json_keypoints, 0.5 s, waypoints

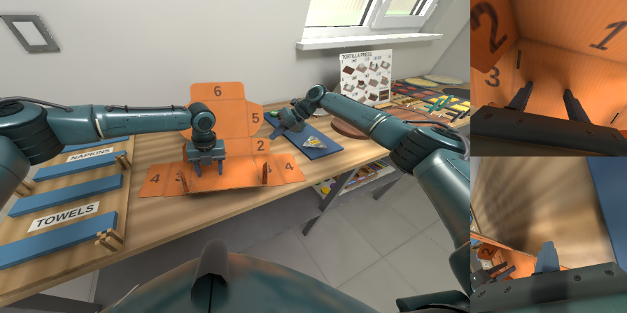R 622 -220 46, 14 56 -81, 14 -83 -55, 0. L 481 39 15, 1 0 -100, 2 -100 0, 60. Base. Camera 111 -9 417, 74 -8 -67, -11 -99 0
{"right": {"points": [605.6, -287.3, 143.6, 621.1, -211.4, 51.4, 623.8, -227.9, 40.5]}, "left": {"points": [479.9, 39.1, 134.9, 482.1, -1.6, 15.0, 480.7, 78.8, 14.7]}, "base": [0.0, 0.0, 0.000]}

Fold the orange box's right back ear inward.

{"right": {"points": [555.4, -258.9, 129.7, 561.9, -166.9, 52.3, 564.1, -181.0, 38.3]}, "left": {"points": [480.1, 41.8, 122.5, 481.9, -1.3, 3.5, 480.6, 78.9, 1.5]}, "base": [-0.1, 0.0, 0.000]}
